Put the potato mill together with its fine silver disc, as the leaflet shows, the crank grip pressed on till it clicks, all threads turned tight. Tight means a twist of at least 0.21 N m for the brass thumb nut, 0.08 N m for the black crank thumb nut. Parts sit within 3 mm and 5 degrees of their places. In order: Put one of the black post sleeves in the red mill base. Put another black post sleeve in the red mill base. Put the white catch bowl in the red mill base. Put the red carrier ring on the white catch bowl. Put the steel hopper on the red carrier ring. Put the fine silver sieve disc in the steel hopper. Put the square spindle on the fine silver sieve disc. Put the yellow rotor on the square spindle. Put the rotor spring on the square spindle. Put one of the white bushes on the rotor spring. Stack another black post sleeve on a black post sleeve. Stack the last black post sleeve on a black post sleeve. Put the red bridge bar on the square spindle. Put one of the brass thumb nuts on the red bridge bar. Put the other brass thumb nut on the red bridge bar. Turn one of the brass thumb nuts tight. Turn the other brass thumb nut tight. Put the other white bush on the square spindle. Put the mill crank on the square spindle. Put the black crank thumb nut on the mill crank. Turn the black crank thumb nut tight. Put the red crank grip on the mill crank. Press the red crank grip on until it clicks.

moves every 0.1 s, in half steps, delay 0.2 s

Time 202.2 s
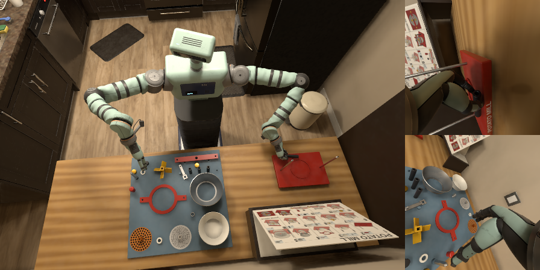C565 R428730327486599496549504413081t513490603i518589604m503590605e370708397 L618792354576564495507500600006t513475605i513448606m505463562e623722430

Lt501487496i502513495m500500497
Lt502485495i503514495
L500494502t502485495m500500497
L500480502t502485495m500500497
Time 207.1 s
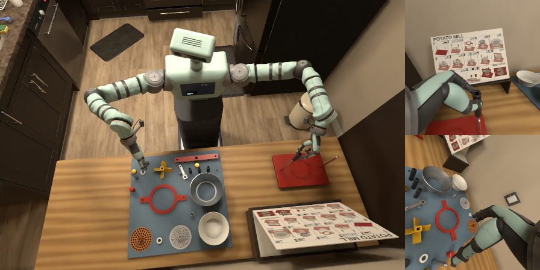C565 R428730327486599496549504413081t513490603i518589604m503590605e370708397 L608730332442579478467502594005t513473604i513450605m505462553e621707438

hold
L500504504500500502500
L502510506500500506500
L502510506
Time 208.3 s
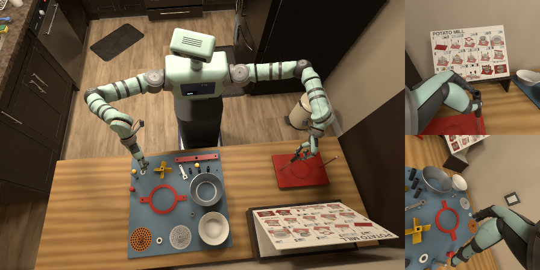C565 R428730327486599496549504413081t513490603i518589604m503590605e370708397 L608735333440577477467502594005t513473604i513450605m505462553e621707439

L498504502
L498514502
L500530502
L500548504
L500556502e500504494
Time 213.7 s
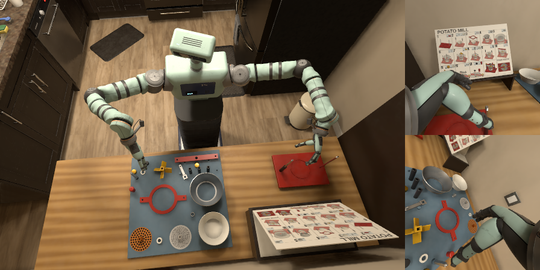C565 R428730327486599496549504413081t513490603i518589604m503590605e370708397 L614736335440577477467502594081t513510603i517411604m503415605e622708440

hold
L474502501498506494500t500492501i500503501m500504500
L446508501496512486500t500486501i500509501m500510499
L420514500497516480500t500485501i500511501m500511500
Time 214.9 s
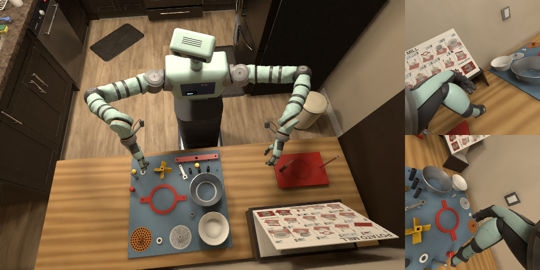C565 R428730327486599496549504413081t513490603i518589604m503590605e370708397 L570747334468593485503517598034t513484605i517437605m503436605e621711429

L394522499493522474500t500499500i500502500m500501500
L396522499493522474500t500494499i500505499m500503499
L396522501495522474500t500503500i500499500m500501500
L396522501495522474500
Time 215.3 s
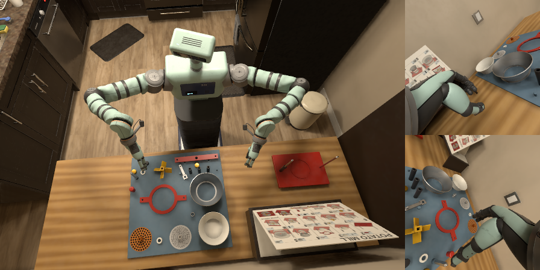C565 R427730327486599496549504413081t513490603i518589604m503590605e370708397 L547753333485598484523519595028t513480604i517440605m503439605e615716412

L394522501495524474500
L394522501495524474500
L396524501493522476500
L396524499493522476500
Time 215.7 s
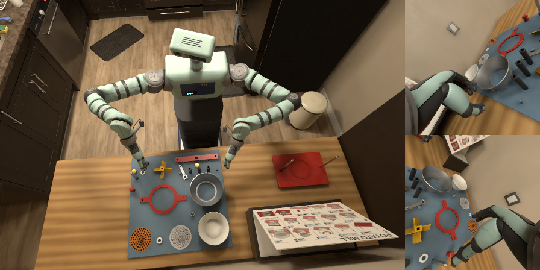C565 R427730327486599496549504413081t513490603i518589604m503590605e370708397 L524759333503598482543515589030t513482604i517439605m503439605e601719392

L396522501493522474500
L396522501493522474500e397500443
L398524501495522476500e395500453
L400522501495522476500
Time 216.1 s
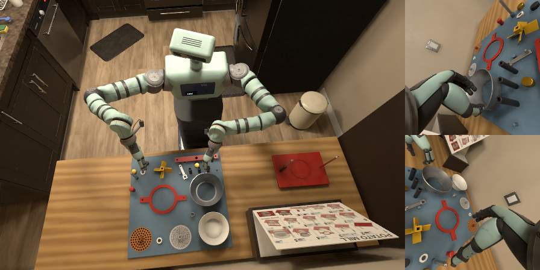C565 R427730327486599496549504413081t513490603i518589604m503590605e370708397 L501765332519595475560509580031t513483604i517439605m503439605e580720378

L406522502495522478500
L432526502494516484500
L464526503496508492500
L488514504498504498500
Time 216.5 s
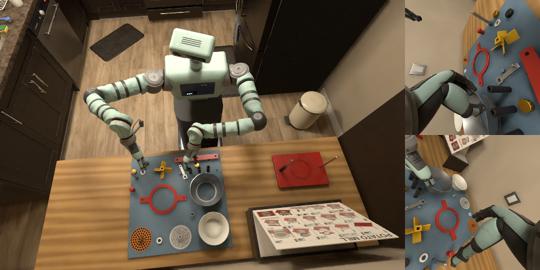C565 R427730327486599496549504413081t513490603i518589604m503590605e370708397 L481770332531590468572501570031t513483604i517439605m503439605e559721372

L500502502
hold
L502498502500500500500
hold
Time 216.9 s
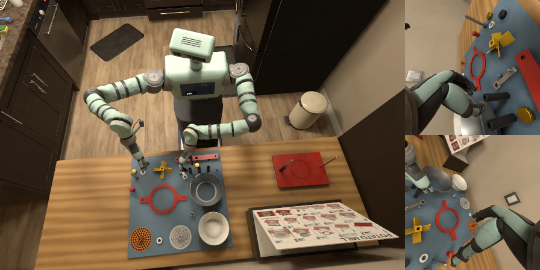C565 R427730327486599496550504413081t513490603i518589604m503590605e370708397 L480773332531589467573500568031t513483604i517439605m503439605e556723371

L502508500
L504518500
L504526502
L502530502
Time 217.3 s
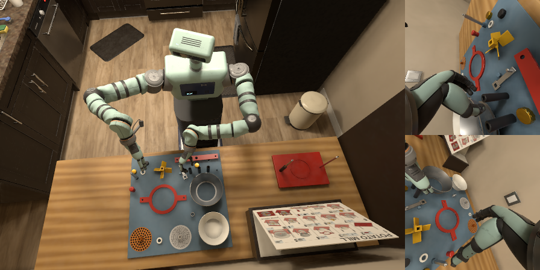C565 R427730327486599496549504413081t513490603i518589604m503590605e370708397 L480776331531589467573500568031t513483604i517439605m503439605e556724371

L502526502
L502516502
L502506502
hold
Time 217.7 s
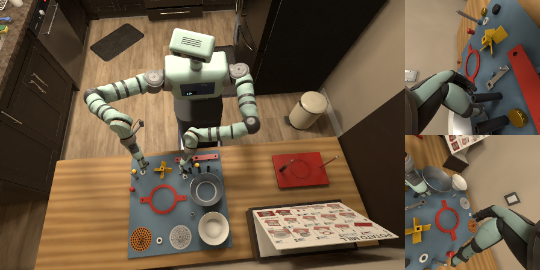C565 R427730327486599496550504413081t513490603i518589604m503590605e370708397 L480781331531589467573500568031t513483604i517439605m503439605e556728371

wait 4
L504496502
hold
hold
hold
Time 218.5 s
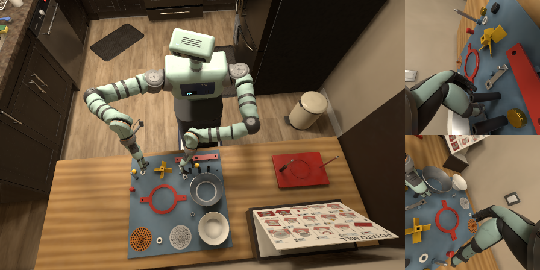C565 R427730327486599496550504413081t513490603i518589604m503590605e370708397 L480781331531589467573500568031t513483604i517439605m503439605e556729371

Lt500496500i500504500m500504500
hold
Lm500504500
Lt500497500i500504500m500504500
Lt500497500i500504500m500504500
Li500504500m500504500
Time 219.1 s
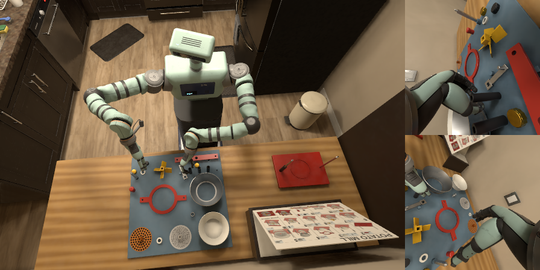C565 R427730327486599496549504413081t513490603i518589604m503590605e370708397 L480781331531589467573500568022t513479604i517443605m504444605e556729371

Lt500497500i500504500m500504500
Lt499497500i500504500m500504500
Lt499497500i500504500m500504500
Lt500501500i500499500m500504500
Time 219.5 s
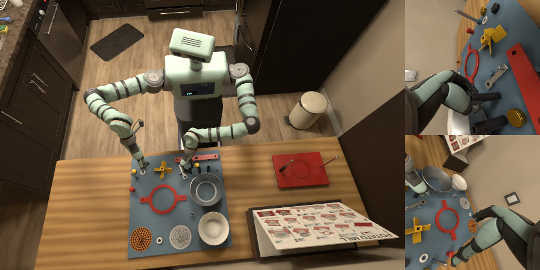C565 R427730327486599496549504413081t513490603i518589604m503590605e370708397 L480781331531589467573500568014t513476604i517448605m504449605e556729371

Lt500499500i500501500m500499500
Lt501494499i500503499m500500499
Lt501489497i500507498m500502499
Lt501491498i500505498
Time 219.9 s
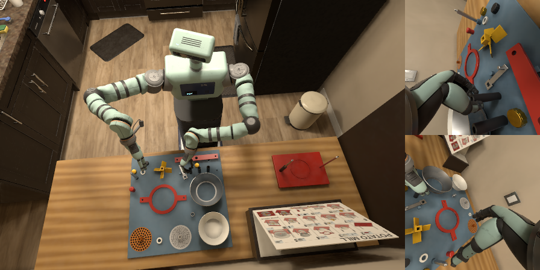C565 R427730327486599496549504413081t513490603i518589604m503590605e370708397 L480781331531589467573500568014t513476604i517449605m503450605e556729371

L502488504t500492498i500506498
L502470504
L502448502m500503499
L502432502
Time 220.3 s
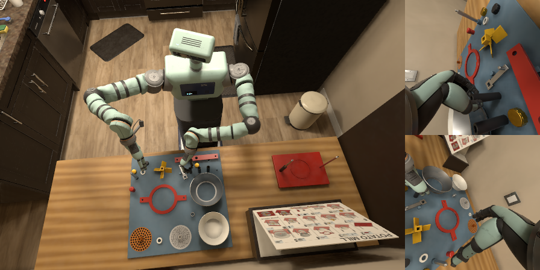C565 R427730327486599496549504413081t513490603i518589604m503590605e370708397 L480777331531589467573500568012t513474604i518450605m503450605e557727371

L502416502
L502402502
L514396502500498500500
L530398505
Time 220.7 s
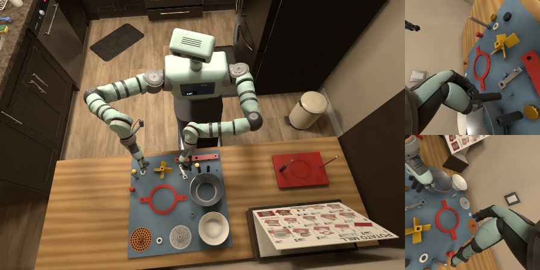C565 R427730327486599496549504413081t513490603i518589604m503590605e370708397 L480759331531589467573500569012t513474604i518450605m503450605e557716372

L554414505500494500500
L580440504500492500500t501491497m500504498
L598462505502490500500t501490497i499506498
L606476505502488500500t501489497i499507498
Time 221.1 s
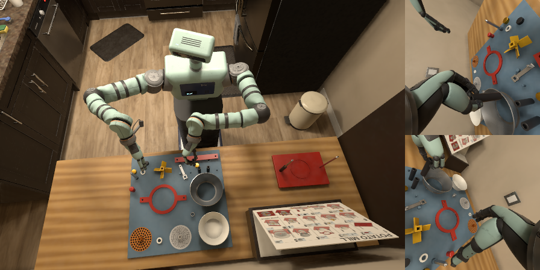C565 R427730327486599496550503413081t513490603i518589604m503590605e370708397 L491743332532589468571500571011t513474604i518450605m503450605e567706376

L606482505500488498500
L606482507500490498500
L606482507500490500500
L608484505500488500500
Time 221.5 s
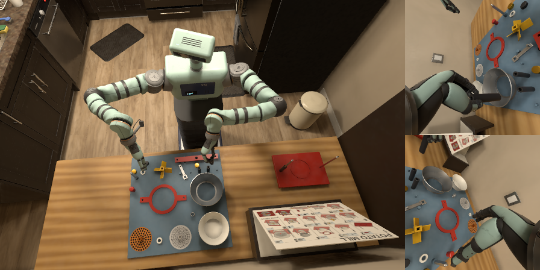C565 R427730327486599496550504413081t513490603i518589604m503590605e370708397 L517738333535589471564500577011t513474604i517450605m503451605e585704384

L608482505500488498500
L606482505502488498500
L604482505502488500500
L604482507500488500500
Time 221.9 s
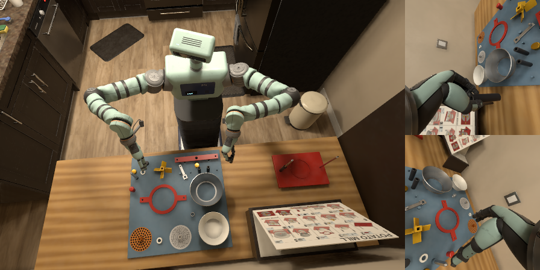C565 R427730327486599496550504413081t513490603i518589604m503590605e370708397 L537735333537589474558500581011t513474604i517450605m503451605e601704397

L604482507500490498500
L604480505500490498500
L604480505500488500500
L604482505500488500500
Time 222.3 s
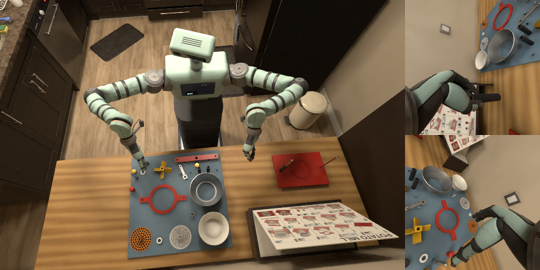C565 R427730327486599496550504413081t513490603i518589604m503590605e370708397 L561732334539589477552500586011t513474604i517450605m503451605e612704411

L604482507500490498500
L604480507500490498500
L604480505500488500500
L602480505500488500500
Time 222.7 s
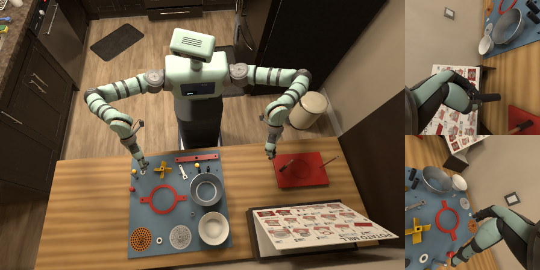C565 R428730327486599496550504413081t513490603i518589604m503590605e370708397 L587728335541589480543500590011t513474604i517450605m503451605e617705424

L602482505500490498500
L602482505500490498500
L604480507498488500500
L602480507498488500500
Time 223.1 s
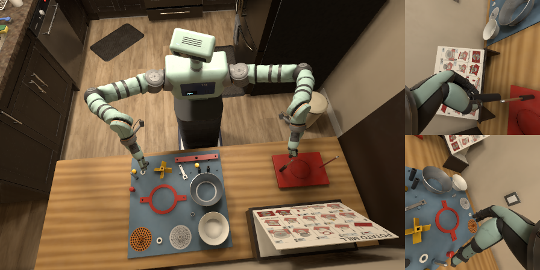C565 R428730327486599496550504413081t513490603i518589604m503590605e370708397 L607725336542589484537499593011t513474604i517450605m503451605e619705431

L602480505500490498500
L602480505500490498500e498496496
L602482505500490498500
L602480507500488498500
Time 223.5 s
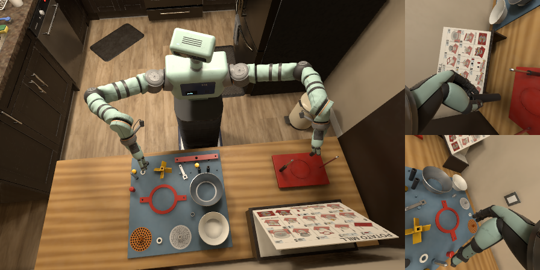C565 R428730327486599496550504413081t513490603i518589604m503590605e370708397 L633721337543589487529500596011t513474604i517450605m503451605e620705433

L602480507500488498500
L602480505498490498500
L586498502498490498500
L560532502500492498500
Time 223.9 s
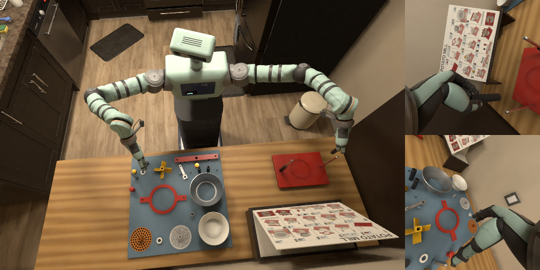C565 R428730327486599496549504413081t513490603i518589604m503590605e370708397 L654718338543589490522500598011t513474604i517450605m503450605e619705427

L534550503
L512548502t500491497i500505498
L500534502t500493498i500504499m501503499
hold
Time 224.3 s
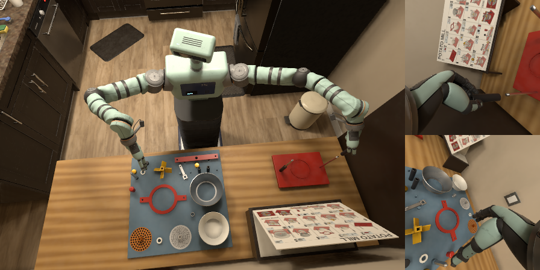C565 R428730327486599496549504413081t513490603i518589604m503590605e370708397 L663727338544589492519500598011t513474604i517450605m503451605e619708426

hold
L496496502
hold
L498500502498500502500
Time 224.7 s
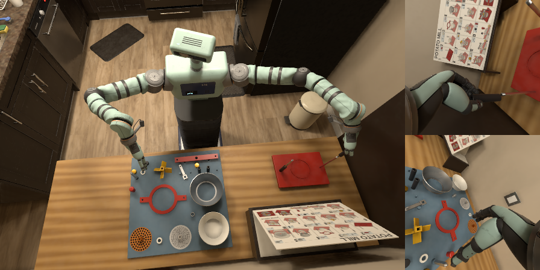C565 R428730327486599496549504413081t513490603i518589604m503590605e370708397 L663729338545589492519500598011t513474604i518450605m504450605e620709427

L496504502498500506500
L496508502498500506500
L496508502
L498506502
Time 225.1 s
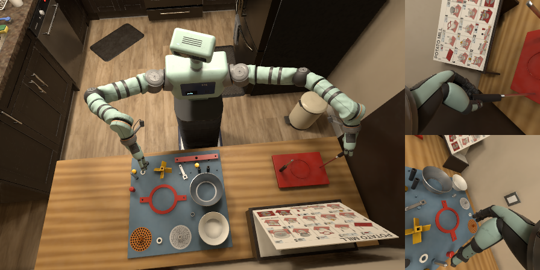C565 R428730327486599496549504413081t513490603i518589604m503590605e370708397 L663731338542590490519502598011t513474604i518450605m504450605e620709428

L498506502
L498506502
L498506502
hold
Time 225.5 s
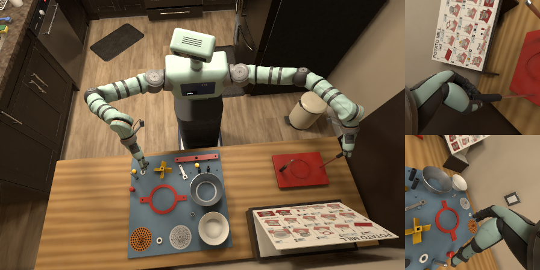C565 R428730327486599496549504413081t513490603i518589604m503590605e370708397 L663733338542590490519502598011t513474604i518450605m504450605e620710428

L498498502
hold
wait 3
L494496504
hold
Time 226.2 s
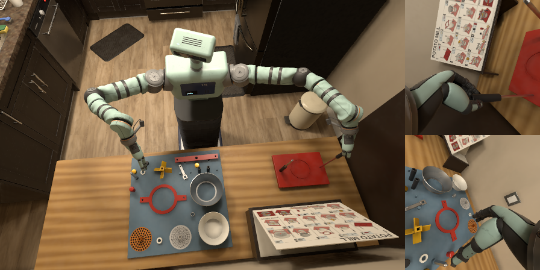C565 R428730327486599496549504413081t513490603i518589604m503590605e370708397 L663734337542590490519502598011t513474604i518450605m504450605e620710428

hold
L498496502
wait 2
L498504502
L498514502
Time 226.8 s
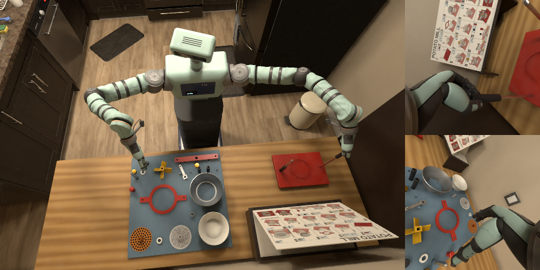C565 R428730327486599496549504413081t513490603i518589604m503590605e370708397 L662734337542590490519502598011t513474604i518450605m504450605e620710429

L498528504
L498542504
L500554502
L500564502
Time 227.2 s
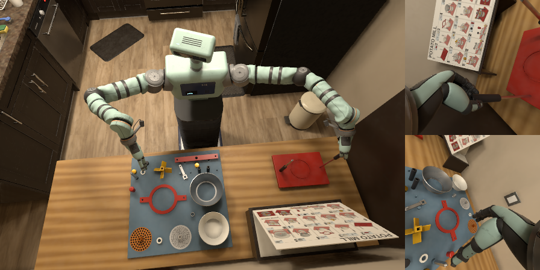C565 R428730327486599496549504413081t513490603i518589604m503590605e370708397 L662741338542590491519502598011t512474604i518450605m504450605e621711430

L498570502e502512504
L496574504e502510502
L496574502
L498574502
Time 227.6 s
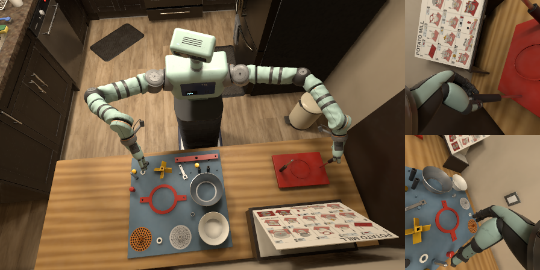C565 R428730327486599496549504413081t513490603i518589604m503590605e370708397 L662759338542590490518502598011t512474604i518450605m504450605e622714432

L498574502t502493498m500504498
L498568504
L498550504
L496528502t501492498i500505498
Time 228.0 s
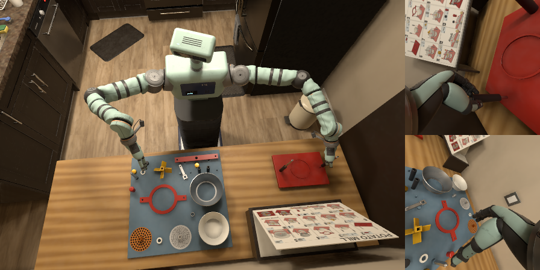C565 R428730327486599496549504413081t513490603i518589604m503590605e370708397 L662774338542590490519502598011t513474604i518450605m504450605e622719430

L496508502t501491498i500506498m500505498
Lt500493498i500504498m500504498
Lt501492498
Lt501491497i499505498
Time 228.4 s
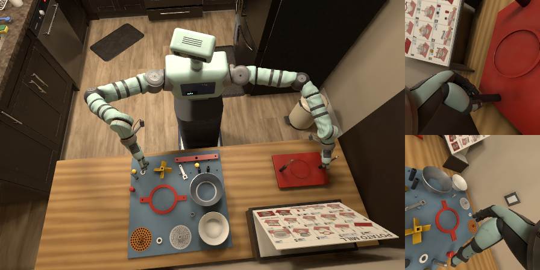C565 R428730328486599496549504413081t513490603i518589604m503590605e370708397 L662778337542590490519502598011t513474604i518451605m503450605e623720430

Lt501493498i499504499
Lt500498500i500501500m500501500
Lt500501500i501500500m500499500
Lt500501500i501499500m500499500
Lt500502500i500498500m500498500
Lt500502500i500497500m500497500
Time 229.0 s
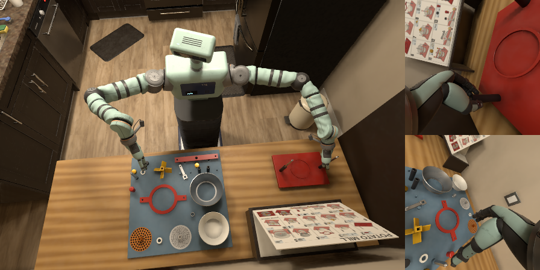C565 R428730327486599496549504413081t513490603i518589604m503590605e370708397 L662778337542590490519502598013t512475604i518450605m503449605e623720430

Lt500506500i500493500m500493500
Lt500506500i500491500m500491500
hold
hold
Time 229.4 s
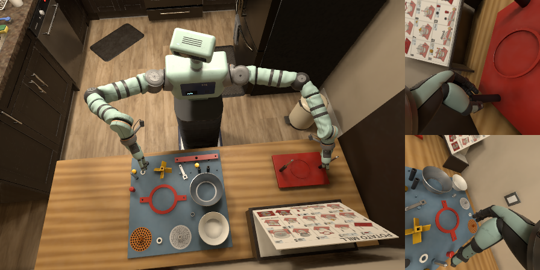C565 R428730327486599496549504413081t513490603i518589604m503590605e370708397 L662778338542590490519502598024t512480604i518444605m503443605e623720430

hold
Li500499500
L498494504
L490478506
L482458506
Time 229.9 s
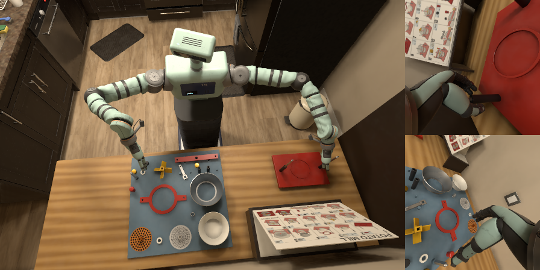C565 R428730327486599496549504413081t513490603i518589604m503590605e370708397 L662778338542590490519502598031t512482604i518439605m503439605e623720430

L480438505
L482428506
L488432506
L496442504
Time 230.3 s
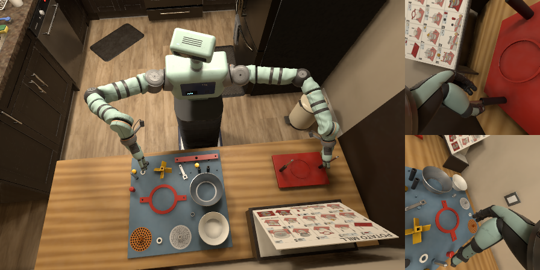C565 R428730328486599496549504413081t513490603i518589604m503590605e370708397 L658764339542590490519502598031t512482604i518439605m503439605e623715434

L498466502
hold
hold
L500496502
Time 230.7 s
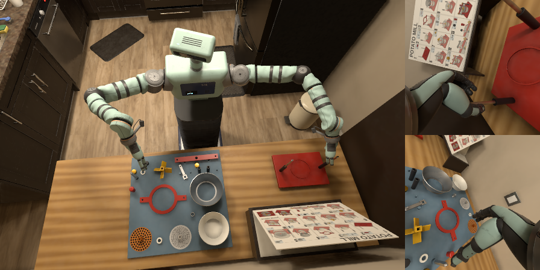C565 R428730327486599496549504413081t513490603i518589604m503590605e370708397 L658759339542590490519502598031t512482604i518439605m503439605e622713434

B501499499
L498496502 B505492492
B511479479
B518466466
L480490493500500498500 B522459458
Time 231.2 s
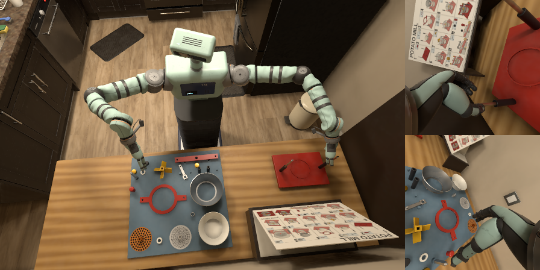C565 R425729328485599496548504412081t513490603i518589604m503590605e365708398 L655759335541591489520502598031t512482604i518439605m503439605e617713428

B522458458
B519464464
B513476476
B505491490
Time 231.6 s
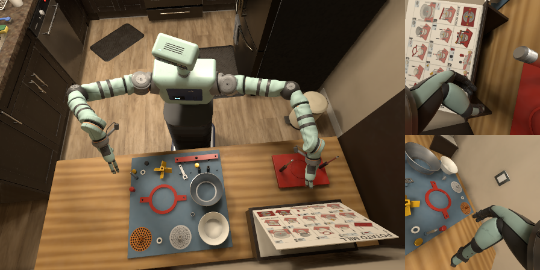C565 R388731324486599499537504407081t513490603i518589604m503590605e341708403 L618759303540590485532501595031t512482604i518439605m503439605e596713402

L522504511
hold
hold
hold
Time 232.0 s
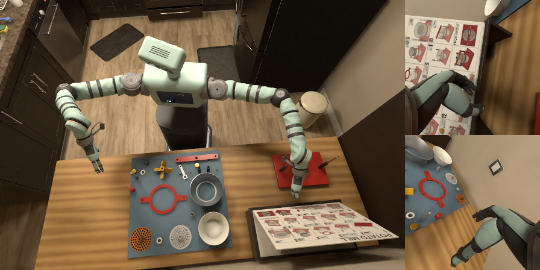C565 R383729327485599498534503406081t513490603i518589604m503590605e338708404 L612759299539590483535502594031t512482604i518439605m503439605e593713399

hold
hold
hold
hold
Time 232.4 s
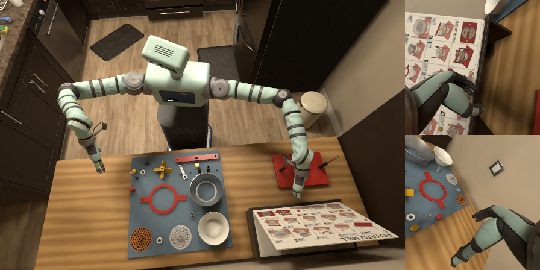C565 R382730326486599499534504406081t513490603i518589604m503590605e338708404 L611759298540590483535502594031t512482604i518439605m503439605e593713399

hold
L476498495498504506500t501497500i500502500m500503500
L446498489494508512500t501495500i500504500m500505500
L424500484492512516500
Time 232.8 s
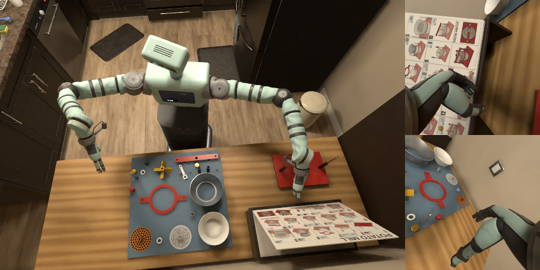C565 R383729326485599498534504406081t513490603i518589604m503590605e338708404 L611759298539591483535503594031t512482604i518439605m503439605e593713399

L410500482489516522500t500499500i499500500m500501500
L404500480489516524500t500495499i500502499m500501499
L403502477489516524500t500501500i500499500m500501500
L403502477487518524500t500496499i500503500m500502500
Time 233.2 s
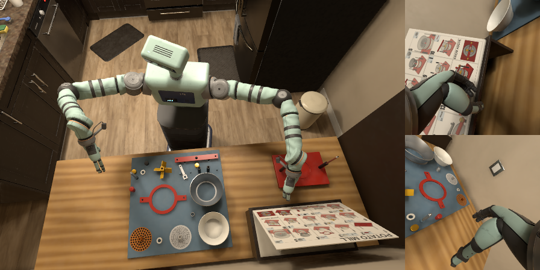C565 R383730326486599499534504406081t513490603i518589604m503590605e338708404 L591760293521594473544516588022t513478604i518442605m503443605e592715398

L403504477487518524500t501493498i500505499m500503499
L403502477487516524500t501490498i500507499m500504499
L403502477489516526500t500503501i500498500m500499500e491526472
L402504479489518526500i500497501m500498501e487532464
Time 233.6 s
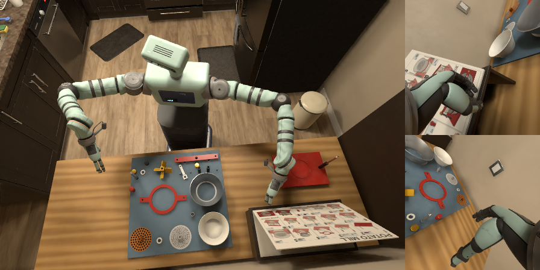C565 R383730326486599499534504406081t513490603i518589604m503590605e338708404 L569761287501593463551532580012t514471603i518447604m503446604e591719393

L403504477487518524500
L403502477487516524500i500499501
L403502477487516524500
L405506478487516524500
